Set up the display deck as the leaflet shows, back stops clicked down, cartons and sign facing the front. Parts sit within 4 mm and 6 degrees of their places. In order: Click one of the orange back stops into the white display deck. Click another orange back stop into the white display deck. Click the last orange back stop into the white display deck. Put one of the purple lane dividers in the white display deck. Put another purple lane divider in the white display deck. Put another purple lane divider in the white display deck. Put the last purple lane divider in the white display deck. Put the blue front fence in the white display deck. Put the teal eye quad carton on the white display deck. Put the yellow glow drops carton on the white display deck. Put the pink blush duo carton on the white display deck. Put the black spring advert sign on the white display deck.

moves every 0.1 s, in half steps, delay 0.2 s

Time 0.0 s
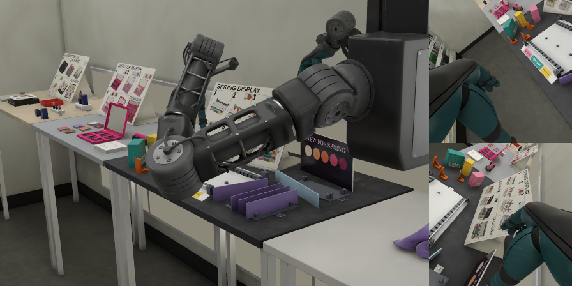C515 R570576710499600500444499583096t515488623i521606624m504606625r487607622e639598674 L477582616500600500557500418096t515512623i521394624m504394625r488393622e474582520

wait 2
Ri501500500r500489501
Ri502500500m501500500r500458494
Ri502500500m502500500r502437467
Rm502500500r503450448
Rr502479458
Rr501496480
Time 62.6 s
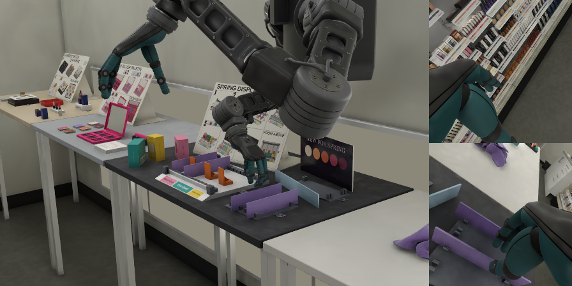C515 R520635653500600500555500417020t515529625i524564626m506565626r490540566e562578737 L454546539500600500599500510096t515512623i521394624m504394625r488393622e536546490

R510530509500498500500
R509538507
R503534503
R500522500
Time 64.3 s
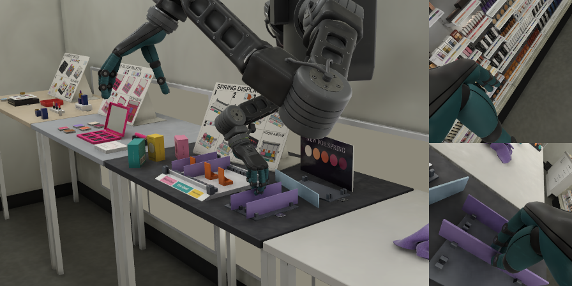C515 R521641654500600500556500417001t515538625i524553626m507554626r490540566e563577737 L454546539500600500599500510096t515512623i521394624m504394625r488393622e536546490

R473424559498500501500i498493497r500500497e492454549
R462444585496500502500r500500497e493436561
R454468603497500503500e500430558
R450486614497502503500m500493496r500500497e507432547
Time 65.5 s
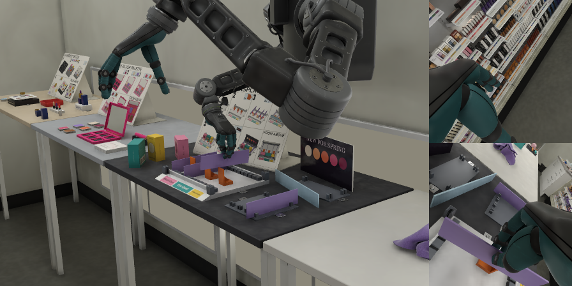C515 R499629706496600495555498417000t515540624i523553625m507554625r490542557e563554756 L454546539500600500599500510096t515512623i521394624m504394625r488393622e536546490

hold
R500500500
hold
R499504498496500500500
R495508498491498499500
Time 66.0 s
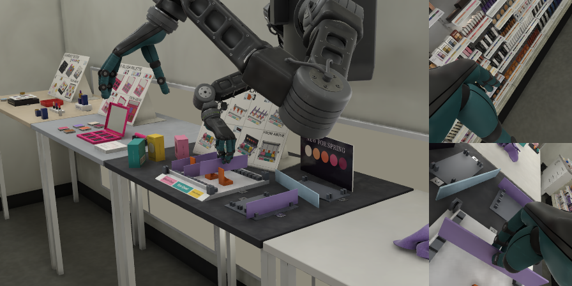C515 R498633707495600495555499417000t515540624i523553625m507554625r489543556e562556755 L454546539500600500599500510096t515512623i521394624m504394625r488393622e536546490

R494510496491498499500
R497508497495498498500
R500508500
R501510502500500500500
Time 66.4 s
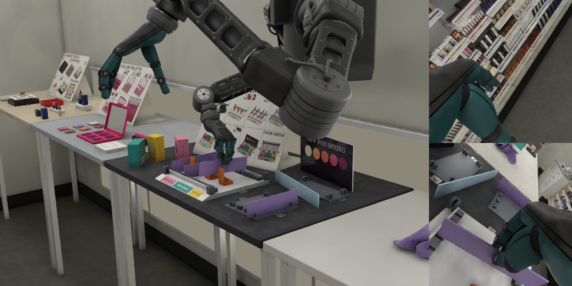C515 R498634706496599491556495417000t515540624i523553625m507554625r489543556e561557755 L454546539500600500599500510096t515512623i521394624m504394625r488393622e536546490

R500512500
R502512499
R500508500
hold
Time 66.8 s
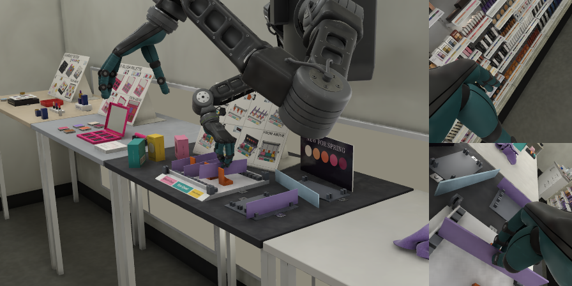C515 R498637706496599490556494418000t515540624i523553625m507554625r489543556e561558754 L454546539500600500599500510096t515512623i521394624m504394625r488393622e536546490

hold
R500500500
hold
R503502501
R506506504
R506506504
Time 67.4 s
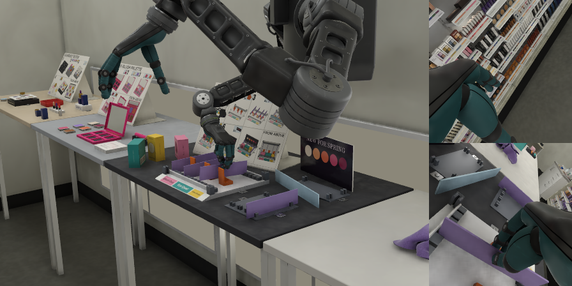C515 R498638706496599490556494418000t515540624i523553625m507554625r489543556e561559754 L454546539500600500599500510096t515512623i521394624m504394625r488393622e536546490

R505504502
R502506499501500497500
R499510498505500491500
R496512500507500491500
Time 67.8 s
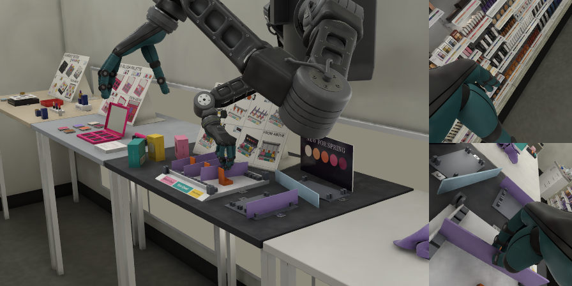C515 R499639706496599490556494418000t514540624i523553625m507554625r489543556e561559754 L454546539500600500599500510096t515512623i521394624m504394625r488393622e536546490

R496510500505498491500
R497512497504500494500
hold
hold
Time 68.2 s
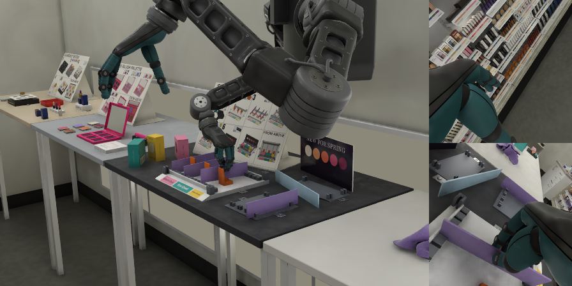C515 R498640706502600493557493418000t515540624i523553625m507554625r489543556e558560754 L454546539500600500599500510096t515512623i521394624m504394625r488393622e536546490

hold
R504508498505502507500
R506504498508502510500
R506504498508502508500
R502508499
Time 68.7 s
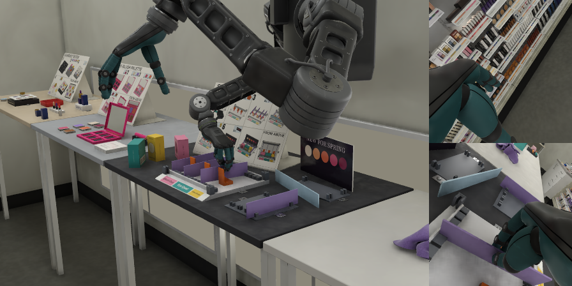C515 R498640706501600495556495417000t515540624i523553625m507554625r489543556e558560754 L454546539500600500599500510096t515512623i521394624m504394625r488393622e537546490

R500512500505500496500
R497516499507500491500
R497520497507500491500
R496520495506500493500
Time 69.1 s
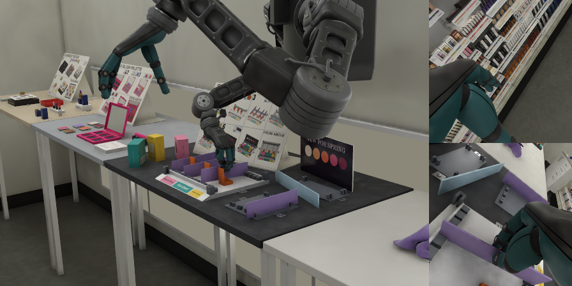C515 R498640706499600499555500417000t514540624i523553625m507554625r489543556e558559754 L454546539500600500599500510096t515512623i521394624m504394625r488393622e536546490

R497516497
hold
hold
R502506499503502503500i499494498
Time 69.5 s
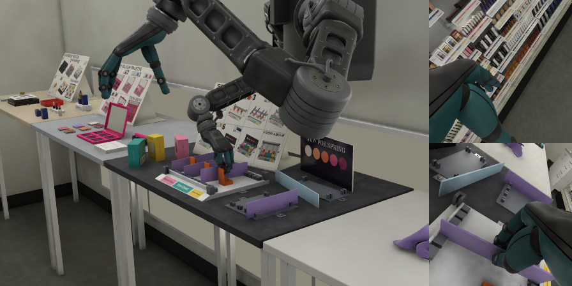C515 R498642706504600503555500417000t515540624i523553625m507554625r489543556e555561753 L454546539500600500599500510096t515512623i521394624m504394625r488393622e536546490

R504504500507504506500
R504506500505502507500
R503508501503500503500
R500512500505500496500
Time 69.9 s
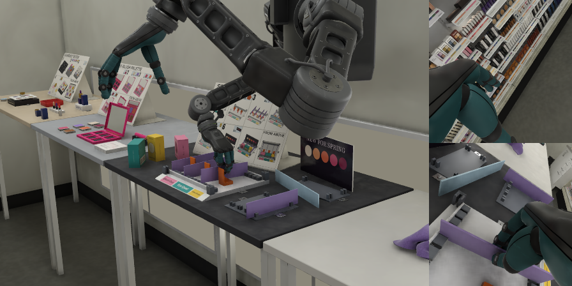C515 R498642706503600505554503416000t515540624i524553625m507554625r489543556e556560754 L454546539500600500599500510096t515512623i521394624m504394625r488393622e536546490

R497518499507500491500
R497520499507500491500
R497520497504500494500
R497516499503502497500
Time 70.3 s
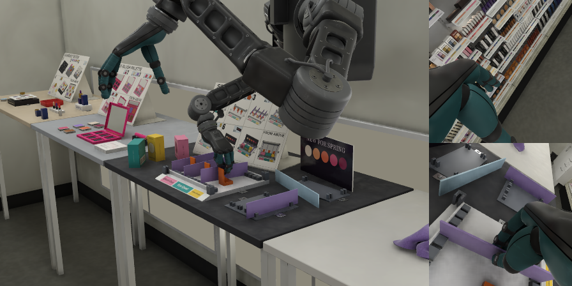C515 R498642706504600508554504416000t515540624i524553625m507554624r489543556e554561753 L454546539500600500599500510096t515512623i521394624m504394625r488393622e536546490

hold
hold
R498514501503502501500
R501510502505502502500
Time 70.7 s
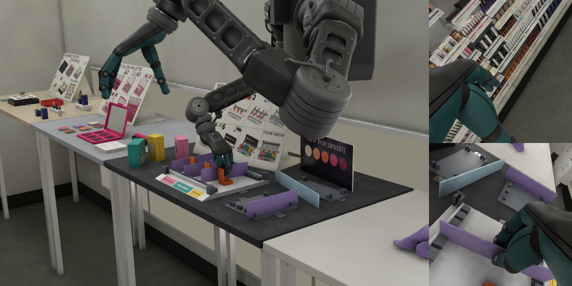C515 R498643705507599509554504416000t515540624i524553625m507554624r489543555e553563753 L454546539500600500600500510096t515512623i521394624m504394625r488393622e536546490

hold
R501512502
R499518503507502495500
R498524501509502490500
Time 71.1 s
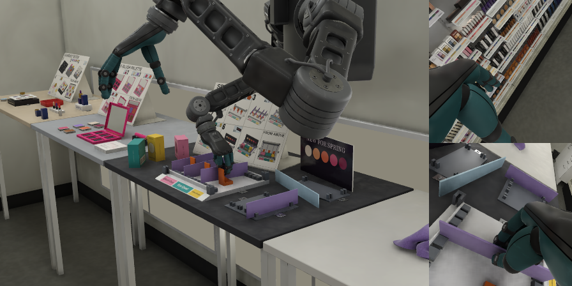C515 R498643705506599510554506416000t515540624i524553625m507554625r489543555e553562753 L454546539500600500599500510096t515512623i521394624m504394625r488393622e536546490

R496528500509502490500
R494532500510502492500
R494532500
hold
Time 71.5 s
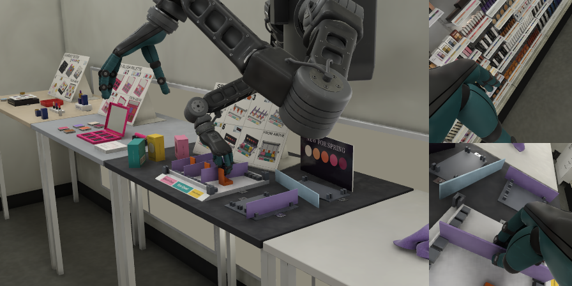C515 R498642705509599512555505416000t515540624i524553625m507554625r489542555e552563752 L454546539500600500600500510096t515512623i521394624m504394625r488393622e537546490

hold
R493528505506506493500
R494526507503508492500
R494526507503506492500
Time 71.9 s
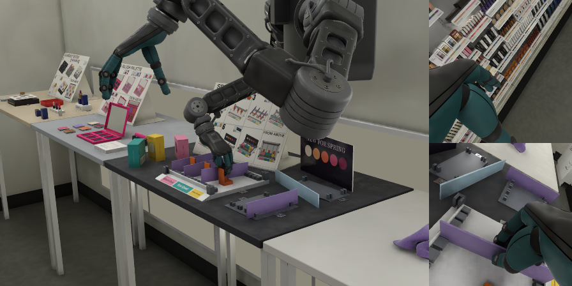C515 R498643705509599512555505417000t515540624i524553625m507554624r488542554e551563752 L454546539500600500600500510096t515512623i521394624m504394625r488393622e537546490

R496528506
R495534504511504491500
R493538503515506485500
R490544502515506485500
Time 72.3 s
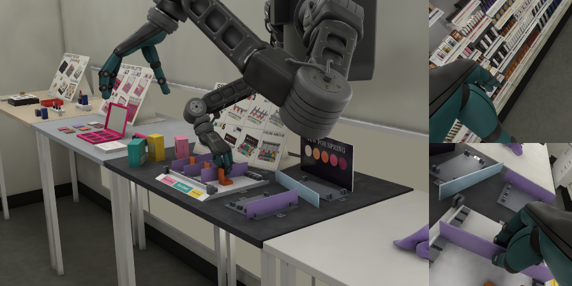C515 R498643705511599509555501416000t515540624i524553625m507554625r488543556e551563752 L454546539500600500599500510096t515512623i521394624m504394625r488393622e537546490

R490548502516506487500
R498500494500500500500
hold
hold
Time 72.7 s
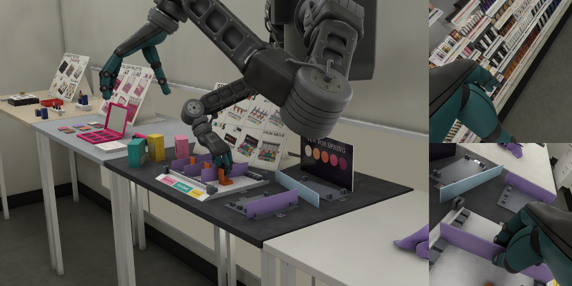C515 R498642705515598510555500417000t515540624i524553625m507554625r488542555e549565751 L455547540500600500600500510096t515512623i521394624m504394625r488393622e537546490

hold
hold
R501498502
R501494502
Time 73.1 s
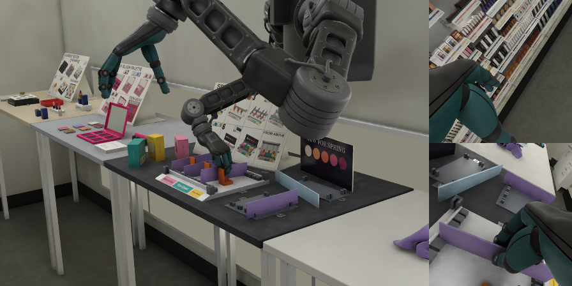C515 R498642704514599509555500417000t515540624i524553625m507554625r489543556e549565752 L454546539500600500599500510096t515512623i521394624m504394625r488393622e536546490

R500492504497504499500
R499494507495506498500
R499498507
R499500503497502499500
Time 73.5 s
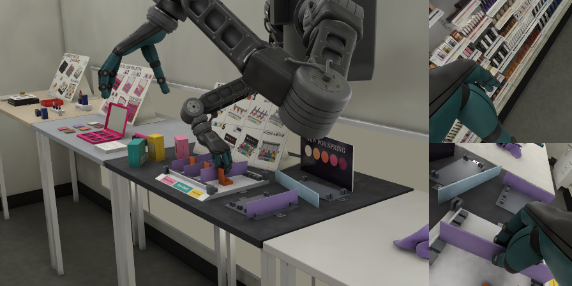C515 R498641705515598509554499416000t515540624i524553625m507554625r489543556e550564752 L454546539500600500599500510096t515512623i521394624m504394625r488393622e536546490

hold
hold
R500502500
R500504500498498501500
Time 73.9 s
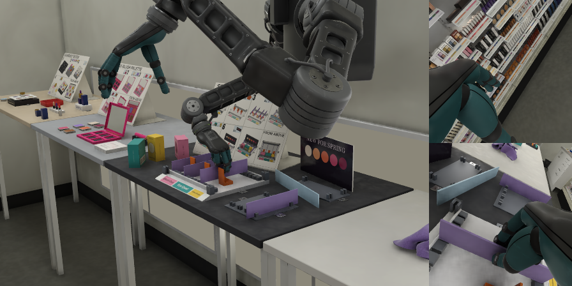C515 R498641705516598506552497415000t515540624i524553625m507554625r489543556e550564752 L454546539500600500599500510096t515512623i521394624m504394625r488393622e536546490

R500508500
R500512500
R500514500
R500512500
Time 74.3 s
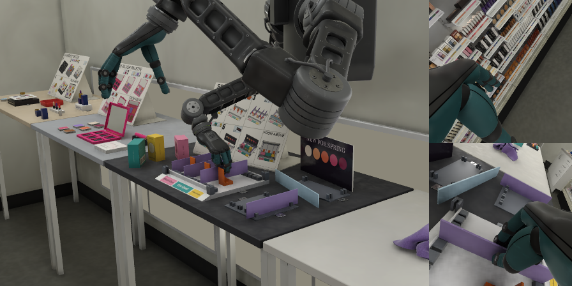C515 R498642705516599506553496415000t515540624i524553625m507554625r489543556e550564752 L454546539500600500599500510096t515512623i521394624m504394625r488393622e536546490

R502512499
hold
hold
R501508502t501510496i499495498m499494497
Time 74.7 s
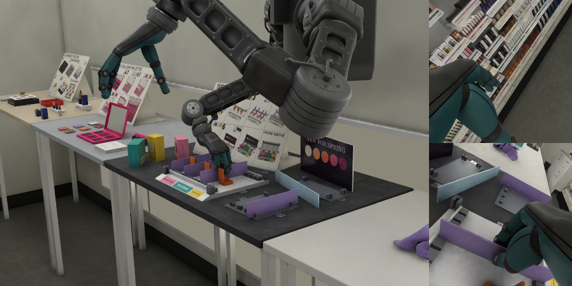C515 R497643705515599504553496416000t515540624i524553625m507554625r489543555e550564752 L454546539500600500599500510096t515512623i521394624m504394625r488393622e536546490

R501506502t500503499i500498499m500498499
R501504502t500499500i500501500m500501500
R502502499t500497500i500504500m500503500
R502496499t500496500i500505500m500505500
R500488500i500504500
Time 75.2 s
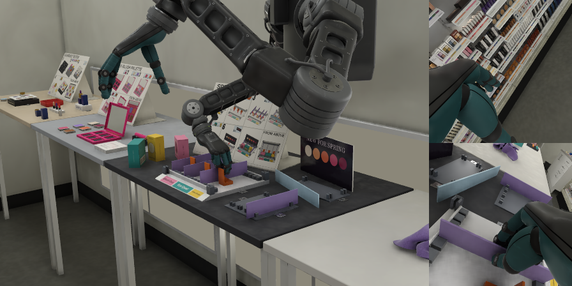C515 R497643705515599505553496416000t515539624i524554625m507555625r489543555e550564752 L454546539500600500599500510096t515512623i521394624m504394625r488393622e536546490

R500484500
R500482500t500499500i500502500r500498504
Rt500499500m500501500r500499505
Rr500500506
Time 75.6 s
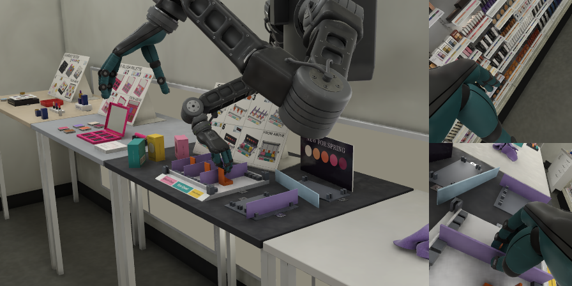C515 R497641705516599506553496415009t515535624i524559625m507559625r489543556e550563752 L454546539500600500599500510096t515512623i521394624m504394625r488393622e536546490

R500500500t500499500r501499506
hold
R500496500t500495500i500504500m500504500r501499503
R504482494
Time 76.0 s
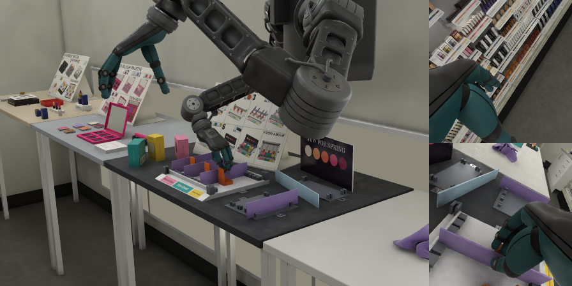C515 R498639705516599506553496415011t515534624i524560625m507560625r489542562e550563753 L454546539500600500599500510096t515512623i521394624m504394625r488393622e536546490

R510466483r500500501
R523460456499500503500
R535466429498500505500
R549478408496498506500
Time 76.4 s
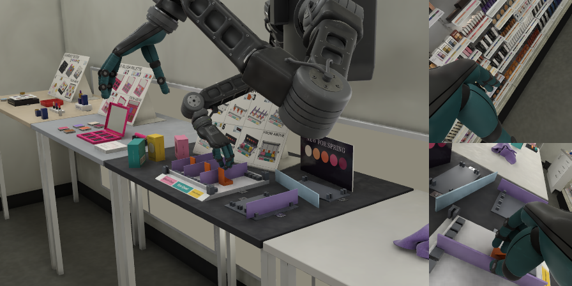C515 R498635704516599506553496415019t514530624i524564625m507564625r490541565e551561754 L454546539500600500599500510096t515512623i521394624m504394625r488393622e536546490

R553490398496498506500e524526479
R554496395496500506500e524534470
R553498393496500506500e521538467
R554498395497498508500e518540464
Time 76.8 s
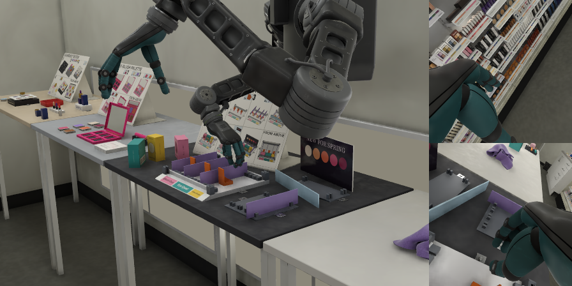C515 R507630686511599504554497416020t515529624i524564625m507564625r490541566e555563752 L454546539500600500599500510096t515512623i521394624m504394625r488393622e536546490

R554498395497498508500e517544458
R552498396496500506500e519544453
R551500399496500506500e519544447
R550506406496500506500e519542447
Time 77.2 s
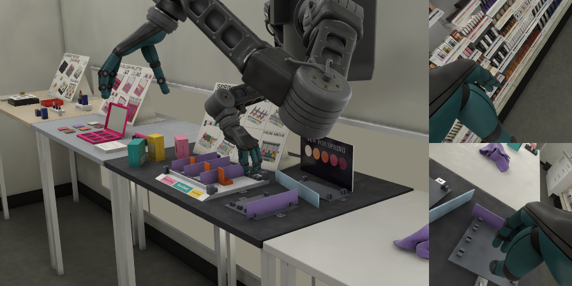C515 R518630664506600502555499416020t515529624i524564625m507564625r490541566e559571745 L454546539500600500599500510096t515512623i521394624m504394625r488393622e536546490

R543512417498498505500e519538447
R529520440497498503500e514526460
R518524464e510514476
R510518487498500501500
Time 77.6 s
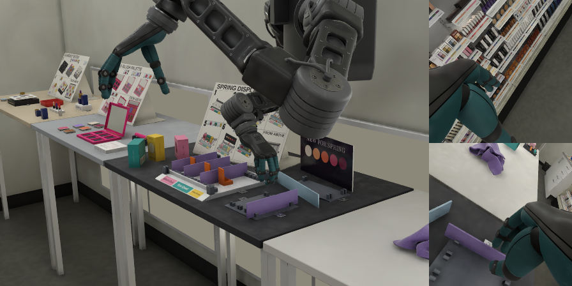C515 R528631644502600501555499417020t515529624i524564625m507564625r490541566e563580733 L454546539500600500599500510096t515512623i521394624m504394625r488393622e536546490

L501500502
hold
hold
R503518503
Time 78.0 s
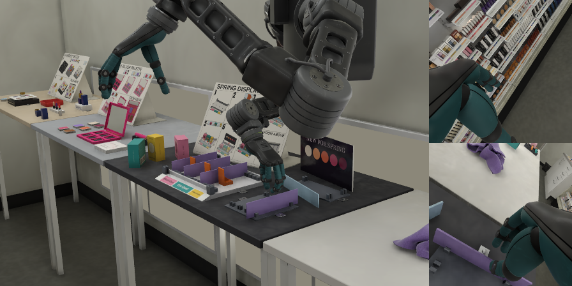C515 R530634639501600499556499417020t515529624i524564625m507564625r490541566e564582730 L454546539500600500599500510096t515512623i521394624m504394625r488393622e537546490

R507534506
R506540504
R501534502
R498520501
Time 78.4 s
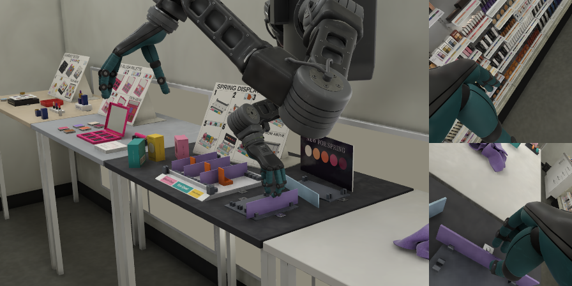C515 R531639640501600499556499417020t515529624i524564625m507564625r490541566e565582730 L454546539500600500599500510096t515512623i521394624m504394625r488393622e537546490

hold
hold
R500500500
hold
hold
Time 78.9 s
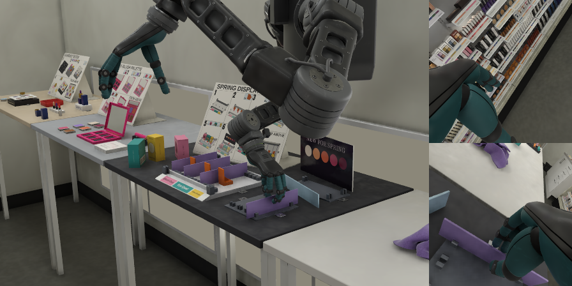C515 R531642640501600499556499417020t515529624i524564625m507564625r490541566e565582730 L454546539500600500599500510096t515512623i521394624m504394625r488393622e537546490

Rt500504500i500496500m500495500
hold
Ri499495500m500495500
Rt500503500i499495500m500495500
Rt500503500i500495500m500495500
Rt500503500i500495500m500495500
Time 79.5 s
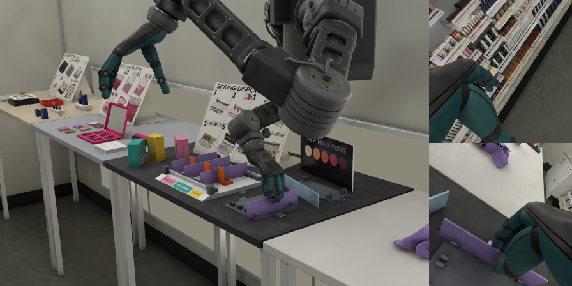C515 R531642640501600499556499417012t515533624i524560625m507559625r490541566e565582730 L454546539500600500599500510096t515512623i521394624m504394625r488393622e537546490

Rt500503500i500495500m500495500
Rt500503501i500495500m500496500
Rt500502501m500499500
Rt501504498i499498499m499497498
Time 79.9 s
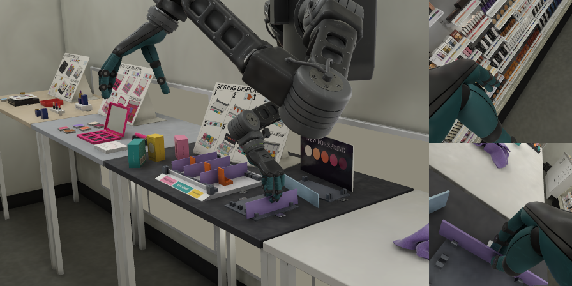C515 R531642640501600499556499417003t515536624i524554626m507554626r490541566e565582730 L454546539500600500599500510096t515512623i521394624m504394625r488393622e537546490

Rt501510496i498496498m499495497r500500497
Rt502514494i498495497m499493496
R497490503r500500497
R496474510501500502500i499494498m499493497r500500497
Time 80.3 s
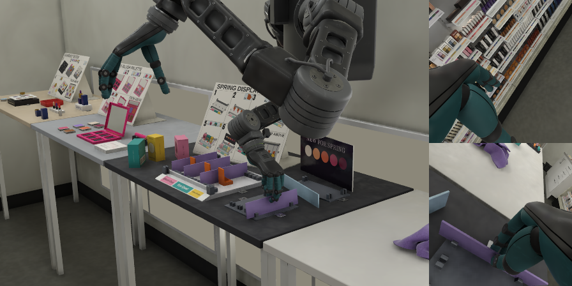C515 R531642640501600499556499417000t515537624i523552625m506552625r490541565e565582730 L454546539500600500599500510096t515512623i521394624m504394625r488393622e537546490

R486462530i499493498
R474460558499500503500r500500497e496466547
R463466583t501512496r500500497e494450563
R457474596499500503500e488438570
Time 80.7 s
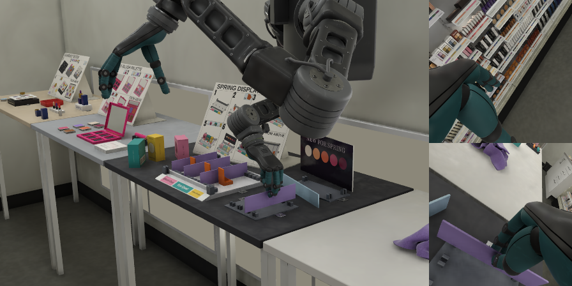C515 R530638642500600499556499417000t515538623i524552625m506552625r490541561e564580733 L454546539500600500599500510096t515512623i521394624m504394625r488393622e537546490

R453480600497500503500r500501498e486428571
R453482602497500503500e486422566
R454484603499500503500e488422559
R455488601500500504500r500501499e490426550
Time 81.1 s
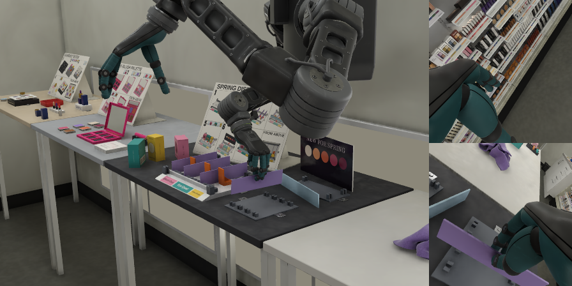C515 R521632661498600498556499417000t515538624i524551625m505552625r490541558e562567747 L454546539500600500600500510096t515512623i521394624m504394625r488393622e537546490

R456492596e496436538
R459496589499500503500
R467506572499500503500
R481518547499500503500
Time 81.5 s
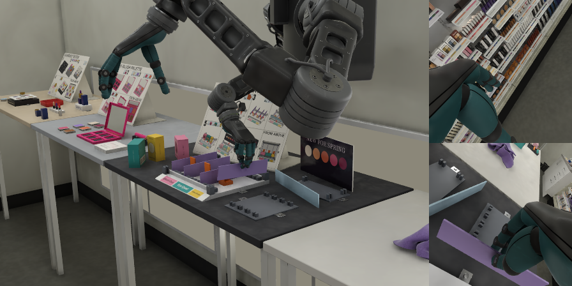C515 R512629683495600497556500417000t515538624i524551625m505552625r490542557e560552758 L454546539500600500600500510096t515512623i521394624m504394625r488393622e537546490

R490520524
R495512509
hold
hold
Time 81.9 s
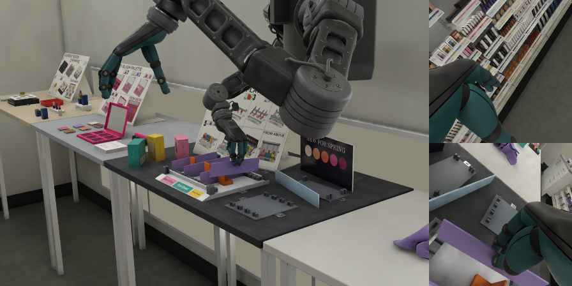C515 R507632694494600495556499417000t515538624i524551625m505552625r490542556e561549759 L454546539500600500599500510096t515512623i521394624m504394625r488393622e537546490

hold
R499508498492498492500
R496514495484496487500
R496512495487496490500
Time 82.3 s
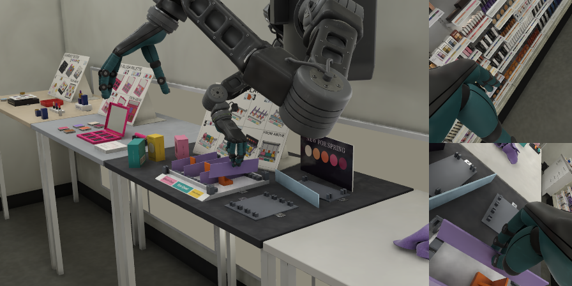C515 R507632694494600495556499417000t515538624i524551625m505552625r490542556e561549759 L454546539500600500599500510096t515512623i521394624m504394625r488393622e537546490

R499508498
R501510502
R500512500
R500512500
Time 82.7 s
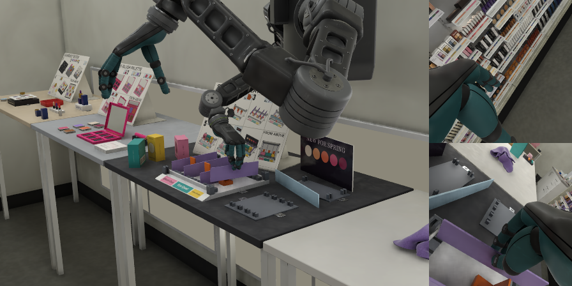C515 R507635693501599488557490419000t515538624i524551625m505552625r490542556e558552758 L454546539500600500599500510096t515512623i521394624m504394625r488393622e537546490

R500510500
R500506500
hold
hold
